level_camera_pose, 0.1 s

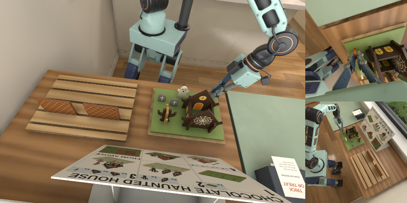R 288 496 403, -34 94 4, -10 1 -99, 7. Camera 545, 5 81 58, 100 -7 0
R572624351466594504490501401007

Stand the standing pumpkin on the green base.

R572625351466594504490500401000
